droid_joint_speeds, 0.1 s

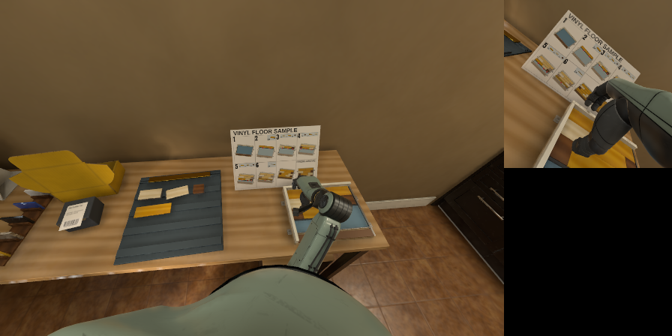R joints 13 7 124 29 -90 -30, 576 14 984, 17 9 -98, 87 46 19, 78, tips 20 8 149, 31 105 150, 9 105 150, -13 49 79. Torso joints 677. Base. Head 23 49. Camera 102 30 1655, 61 26 -75, 39 -92 0

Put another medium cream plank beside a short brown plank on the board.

[-0.60, -0.17, 0.26, -0.38, 0.09, 0.44, 0.32, 0.000, 0.000, 0.000, 0.000, 0.000, 0.000, 0.000, 0.000, 0.000, 0.000, 0.000, 0.000, 0.000, 0.000, 0.000, 0.00, 0.00, 0.00]
